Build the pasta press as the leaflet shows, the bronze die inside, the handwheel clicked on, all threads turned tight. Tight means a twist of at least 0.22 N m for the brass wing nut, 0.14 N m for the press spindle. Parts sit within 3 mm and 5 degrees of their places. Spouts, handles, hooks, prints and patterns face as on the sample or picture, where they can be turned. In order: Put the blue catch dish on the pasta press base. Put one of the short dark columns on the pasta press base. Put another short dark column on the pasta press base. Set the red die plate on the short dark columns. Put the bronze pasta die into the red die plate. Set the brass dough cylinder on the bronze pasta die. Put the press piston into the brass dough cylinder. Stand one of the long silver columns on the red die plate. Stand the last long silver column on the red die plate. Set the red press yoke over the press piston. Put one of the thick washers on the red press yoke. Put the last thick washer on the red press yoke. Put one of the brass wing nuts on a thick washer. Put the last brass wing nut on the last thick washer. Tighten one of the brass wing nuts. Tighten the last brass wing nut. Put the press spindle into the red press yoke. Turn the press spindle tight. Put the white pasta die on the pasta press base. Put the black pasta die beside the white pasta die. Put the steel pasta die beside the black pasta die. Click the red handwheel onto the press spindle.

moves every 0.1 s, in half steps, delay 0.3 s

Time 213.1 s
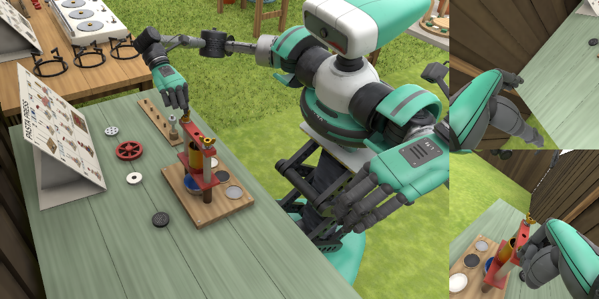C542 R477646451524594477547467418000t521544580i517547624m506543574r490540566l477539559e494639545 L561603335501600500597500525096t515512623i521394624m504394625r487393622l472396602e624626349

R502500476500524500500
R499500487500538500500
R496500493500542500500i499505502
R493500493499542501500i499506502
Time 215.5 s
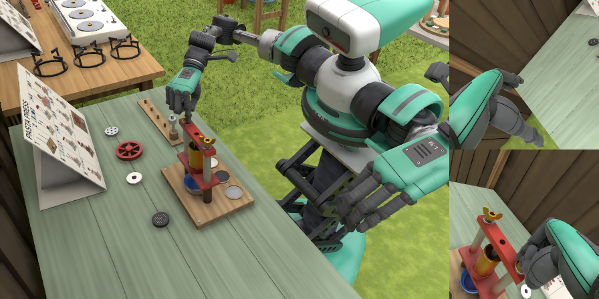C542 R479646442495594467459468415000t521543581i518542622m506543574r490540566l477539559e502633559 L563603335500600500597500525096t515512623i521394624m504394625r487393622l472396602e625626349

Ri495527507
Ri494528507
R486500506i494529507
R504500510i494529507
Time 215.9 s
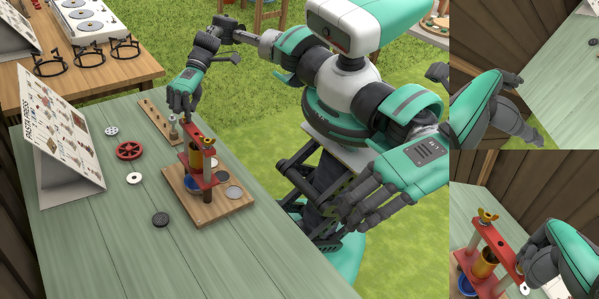C542 R478645442493594466454467418000t521544580i519540621m506543574r490540566l477539559e501633559 L563603335500600500597500525096t515512623i521394624m504394625r487393622l472396602e625626349

R513500510i494528506
R507500504i495526504
hold
Ri497513501
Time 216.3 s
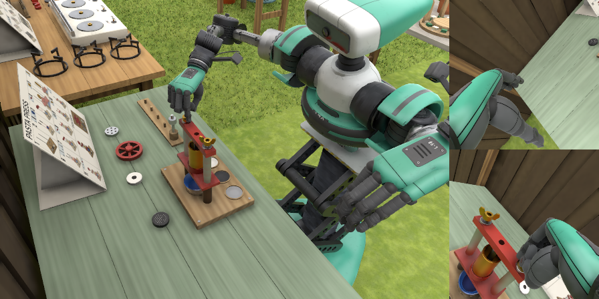C542 R480645443492594466453467418000t521544580i517548624m506543574r490540566l477539559e502632560 L562603335500600500597500525096t515512623i521394624m504394625r487393622l472396602e624626349

Ri498507501
Ri501488499
Ri503479497
R503498500i502483498
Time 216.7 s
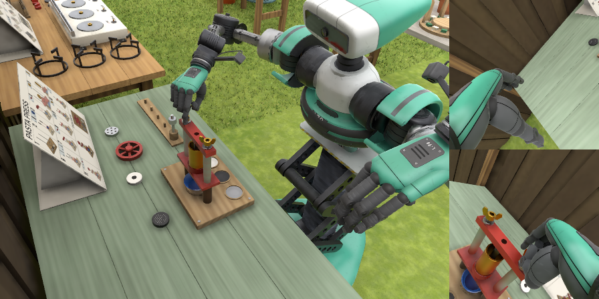C542 R481645443492594466453467418000t521544580i514570628m506543574r490540566l477539559e503632561 L562603335500600500597500525096t515512623i521394624m504394625r487393622l472396602e624626349

R503498500
Ri501493498
Ri501495499
hold
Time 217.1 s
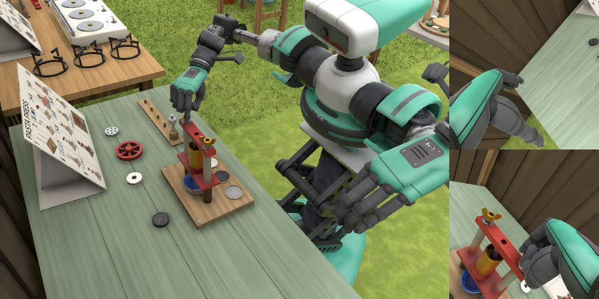C542 R481646443492594467453467418000t521544580i516556627m506543574r490540566l477539559e503632561 L562603335501600500597500525096t515512623i521394624m504394625r487393622l472396602e625626349

hold
R501482501i500501500
R501462499
R506446489500492500500
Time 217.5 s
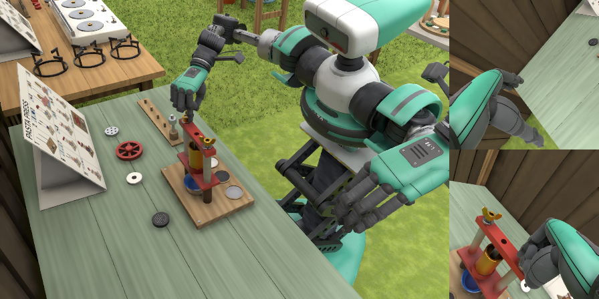C542 R481645444492594467453467418000t521544580i517547624m506543574r490540566l477539559e503632561 L562603335501600500597500525096t515512623i521394624m504394625r487393622l472396602e625626349

R509446475501482499500i500498500
R517462455501472499500
R523480438500468500500e468492445
R527492428500466500500i500501500
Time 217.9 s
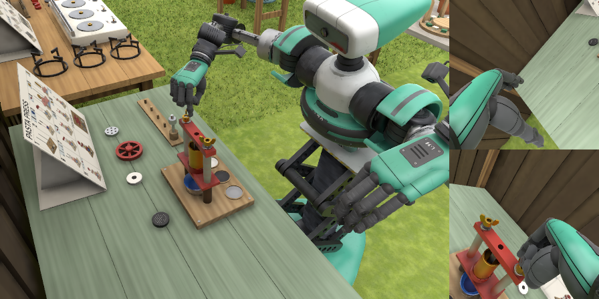C542 R481639443492594466454467417000t521544580i517548624m506543574r490540566l477539559e501631559 L562603335501600500597500525096t515512623i521394624m504394625r487393622l472396602e625626349

R527492428499464501500i500502501
R529494427500464500500
R527500431500466500500i500500501
R520512446500472500500
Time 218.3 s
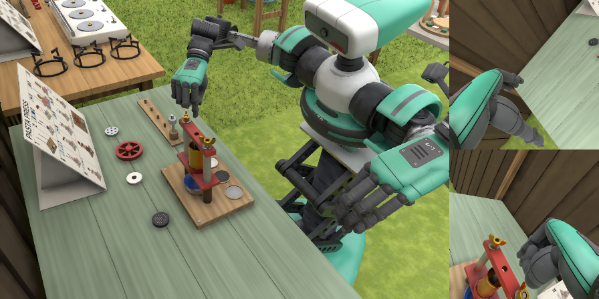C542 R486634432500594467473468409000t521544580i518546624m506543574r490540566l477539559e495630548 L562603335501600500597500525096t515512623i521394624m504394625r487393622l472396602e624627349

R512522466497478500500
R506518486497488500500
hold
hold
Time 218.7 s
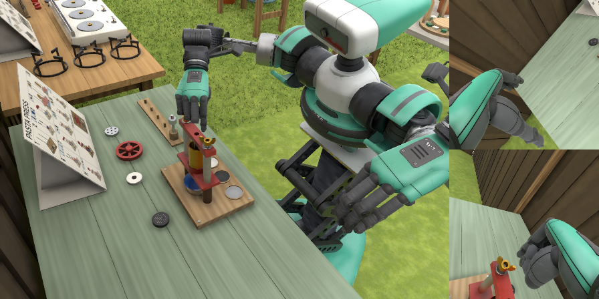C542 R491634418507594468495468405000t521544580i518547624m506543574r490540566l477539559e490631533 L562603335501600500597500525096t515512623i521394624m504394625r487393622l472396602e624626349

R500498500500500500500
hold
hold
R503514500
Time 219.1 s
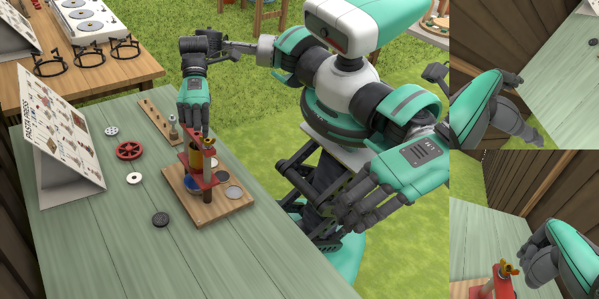C542 R492636416509594467500467406000t521544580i518546624m506543574r490540566l477539559e489633531 L562603335501600500597500525096t515512623i521394624m504394625r487393622l472396602e624626349

R503530500
R501538499
R497534500
R487520507
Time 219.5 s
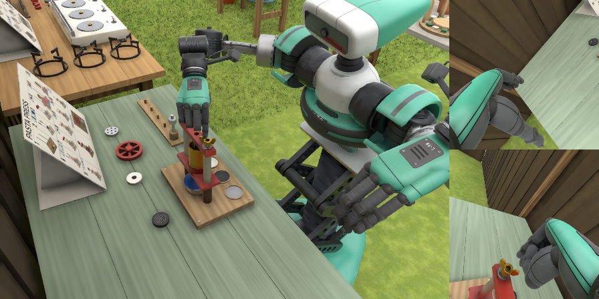C542 R492637416509594467500467406000t521544580i518546624m506543574r490540566l477539559e489633531 L562603335501600500597500525096t515512623i521394624m504394625r487393622l472396602e624626349

R479508515
R480500525e505496523
R490500532
R505498534
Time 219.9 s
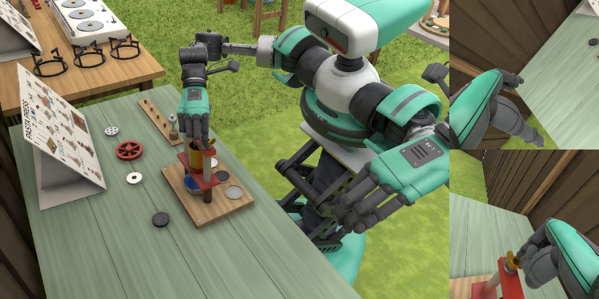C542 R491644416509594467500467405000t521544580i518546624m506543574r490540566l477539559e490636533 L562603335501600500597500525096t515512623i521394624m504394625r487393622l472396602e624626349

R517498531
R529498524
R535500513
R541500496
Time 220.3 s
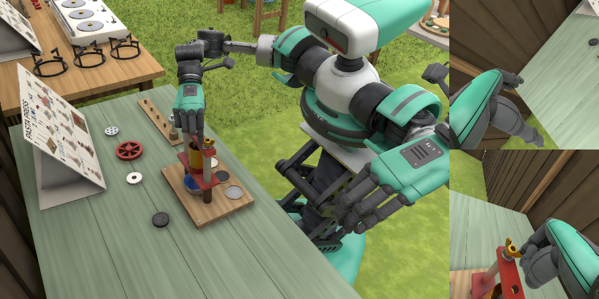C542 R489644422509594467500467406000t521544580i517549625m506543574r490540566l477539559e491636538 L562603335501600500597500525096t515512623i521394624m504394625r487393622l472396602e624626349

R533500482
R524500471
R513500465i499502501
R496498465
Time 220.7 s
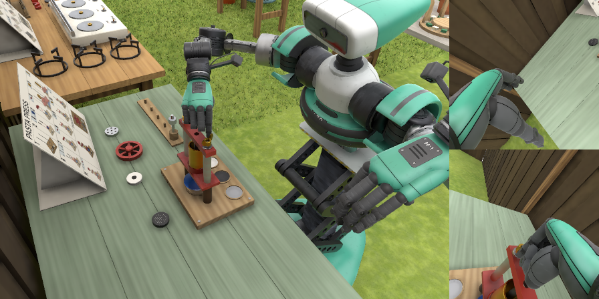C542 R494644425509594467500467406000t521544580i518546624m506543574r490540566l477539559e492636542 L561603335501600500597500525096t515512623i521394624m504394625r487393622l472396602e624626349

R483500469
R470500479i499506502
R465500490i498507503
R463500505i498507502e501496504
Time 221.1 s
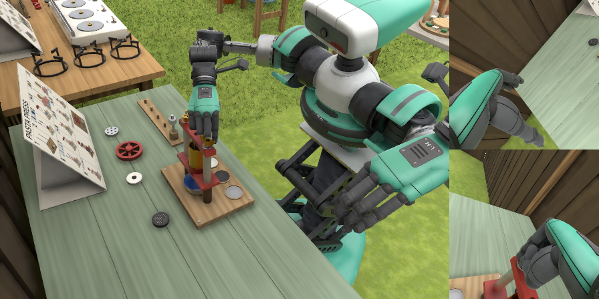C542 R497644418509594468500467405000t521544580i518543623m506543574r490540566l477539559e490636536 L562603335501600500597500525096t515512623i521394624m504394625r487393622l472396602e624626349

R469500520
R479500532
R491500537i499503501
R505500537
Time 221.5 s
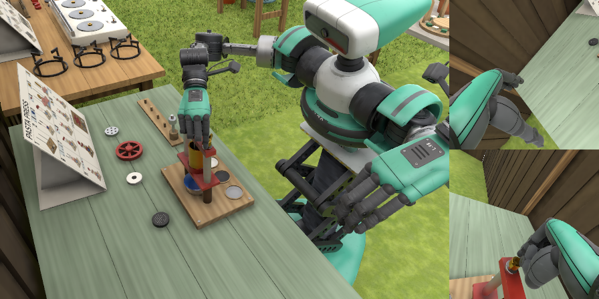C542 R491644416510594468500467405000t521544580i517550625m506543574r490540566l477539559e490636533 L562603335501600500597500525096t515512623i521394624m504394625r487393622l472396602e625626349

R518500530i500501500
R531500520i500499500
R538500507
R545500492i500497499
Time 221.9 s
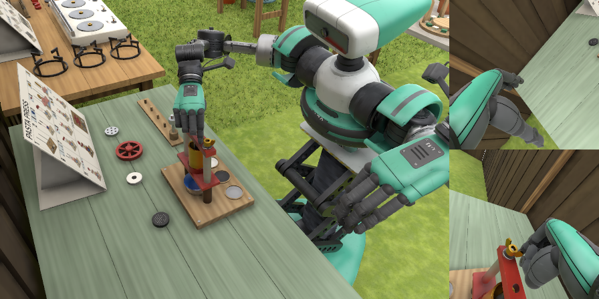C542 R489644422509594467500467406000t521544580i516554626m506543574r490540566l477539559e491636539 L562603335501600500597500525096t515512623i521394624m504394625r487393622l472396602e625626349

R545500478i500498499
R527500468i500498499
R510500462
R492500463
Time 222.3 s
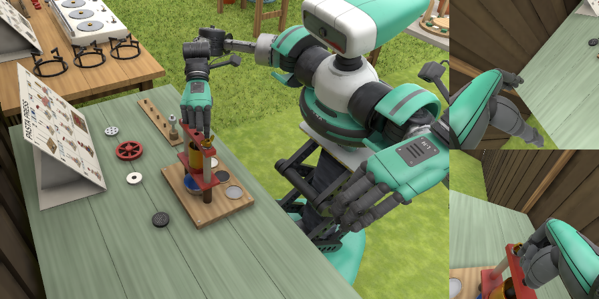C542 R494644425509594467499467406000t521544580i517549625m506543574r490540566l477539559e492636542 L561603336501600500597499525096t515512623i521394624m504394625r487393622l472396602e624626349

R479500470i499502501
R470500481i499502501
R466500494
R466500508e501496507
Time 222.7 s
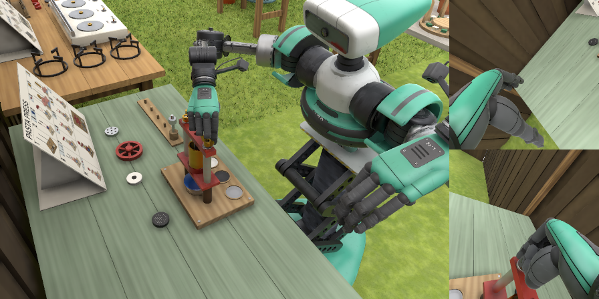C542 R497644418509594468500467405000t521544580i518544623m506543574r490540566l477539559e490636535 L562603335501600500597500525096t515512623i521394624m504394625r487393622l472396602e625626349

R469500522
R479500532i500501500
R490500535
R497500525i499500500
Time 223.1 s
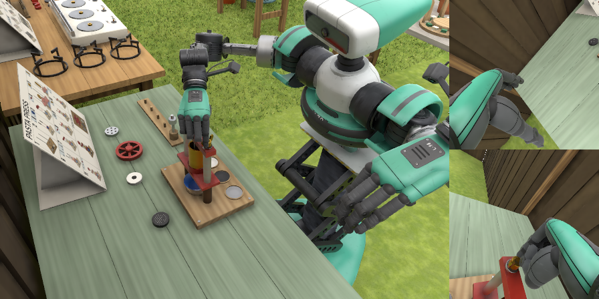C542 R491645416510594468500467405000t521544580i517546624m506543574r490540566l477539559e490636533 L562603335500600500597500525096t515512623i521394624m504394625r487393622l472396602e625626349

R501498513i500498500
Ri500498499
Ri500498499
Ri501496498
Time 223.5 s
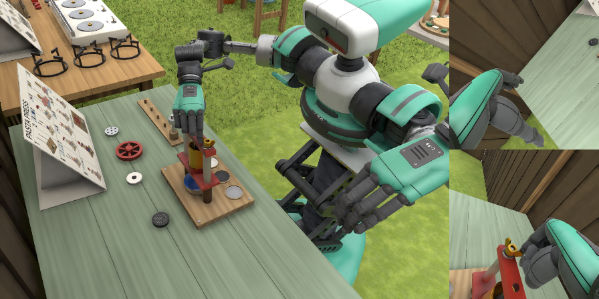C542 R488645422509594467500467406000t521544580i517551625m506543574r490540566l477539559e491636538 L562603335501600500597500525096t515512623i521394624m504394625r487393622l472396602e624626349

Ri500499499
R506500506
R515500516
R525500520
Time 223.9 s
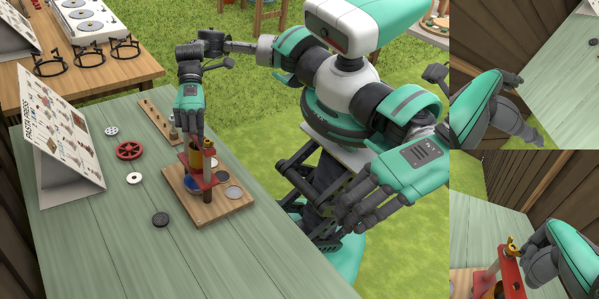C542 R488645422509594467500467406000t521544580i517548625m506543574r490540566l477539559e491636539 L562603335501600500597500525096t515512623i521394624m504394625r487393622l472396602e624626349

R534500514i500500499
R537498500
R533498485
R526500472
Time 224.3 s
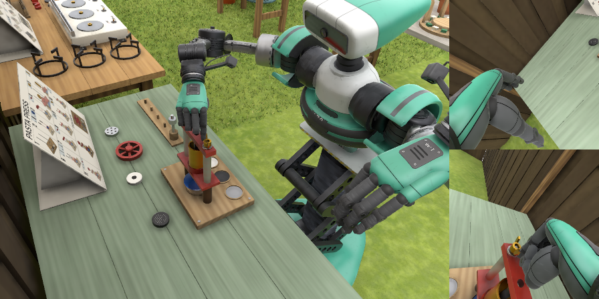C542 R491645424509594467500467406000t521544580i517547624m506543574r490540566l477539559e492636541 L561603335501600500597499525096t515512623i521394624m504394625r487393622l472396602e624626349

R513500465
R499500465i499503501
R483498469i499504501
R475500477i499505502
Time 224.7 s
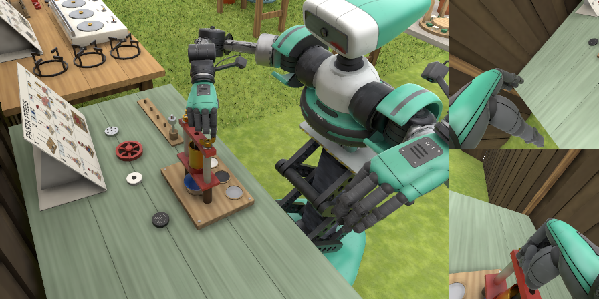C542 R497645422509594467500467406000t521543581i518544623m506543574r490540566l477539559e492636539 L562603335501600500597500525096t515512623i521394624m504394625r487393622l472396602e624626349

R466500488e497496489
R463500503i499506502
R464500518i499507502
R474500528
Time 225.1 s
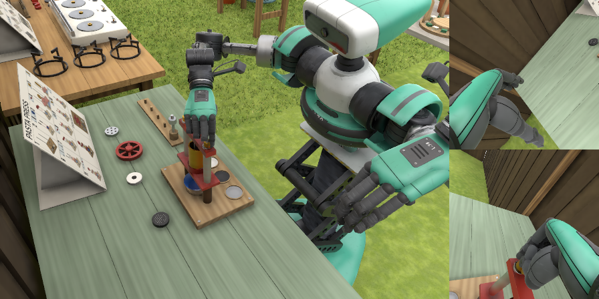C542 R495645416510594468500467405000t521543581i518544623m506543574r490540566l477539559e490636533 L562603335501600500597500525096t515512623i521394624m504394625r487393622l472396602e624626349

R487500535i499504501
R503500537
R517500534
R528500523i500499500
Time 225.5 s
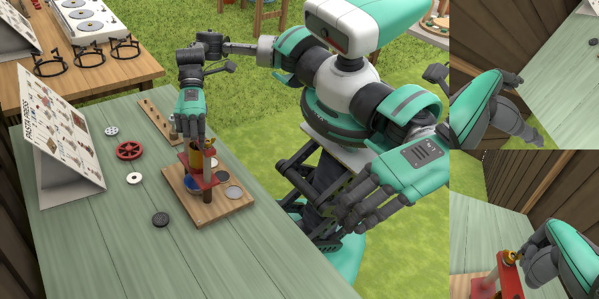C542 R489645418509594467500467406000t521544580i517550625m506543574r490540566l477539559e490636535 L562603335501600500597500525096t515512623i521394624m504394625r487393622l472396602e624626349

R537500512
R542500495i500497499
R544500479i500498499
R529498469i500499500
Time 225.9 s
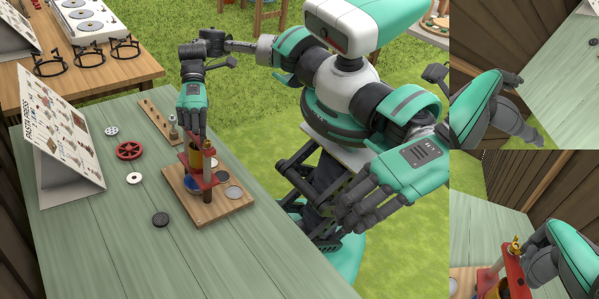C542 R490645424509594467499467406000t521544580i516553626m506543574r490540566l477539559e492637541 L561603335501600500597499525096t515512623i521394624m504394625r487393622l472396602e624626349

R513500465i500499500
R496502465
R480502469i499502501e492494472
R472500477i499505502
